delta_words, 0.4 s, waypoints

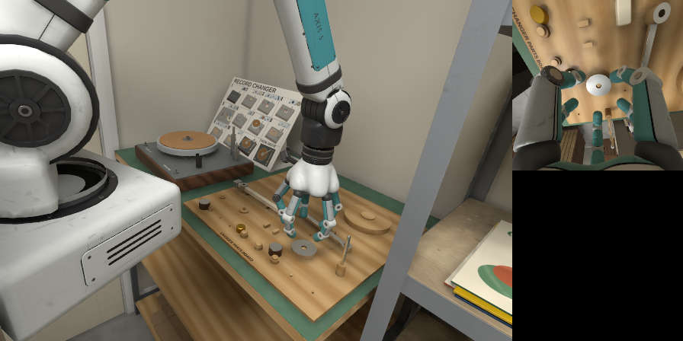R 133 356 535, -1 100 1, 91 1 -41, 70, tips 0 -43 147, 41 -13 147, 25 35 147, -25 35 147, -41 -13 147. Base. Camera 436, 3 41 91, 100 -8 0

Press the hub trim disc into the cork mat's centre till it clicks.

R right 7 down 30 near 7 tipaway 0 close 1t500500500i500499500m500500500r499500500l500500500 B500500500
